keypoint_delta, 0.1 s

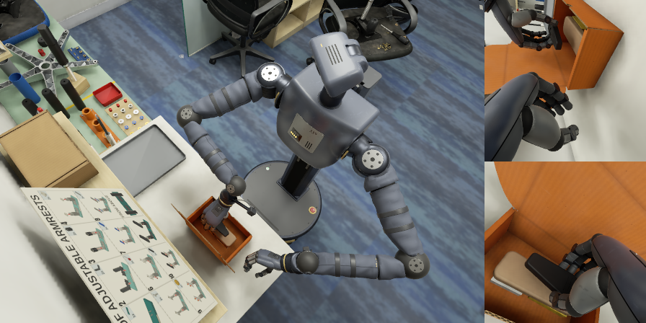R -13 1174 315, 0 100 0, -70 0 -71, 34, tips 16 20 124, 21 68 125, 4 69 125, -12 67 122, -27 66 109. L 130 1158 139, -49 74 -46, 71 4 -70, 23, tips 15 -28 124, 21 -66 125, 4 -66 126, -12 -67 122, -28 -70 110. Base. Camera 2015, 7 89 45, 100 -7 0

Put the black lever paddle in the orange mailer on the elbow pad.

R500500500490500489510500510t499512498i500495498m500496499r500498499l500501500 L500500500504500497497500503t500500500i500500500m500500499r500500500l500500500 B500500500
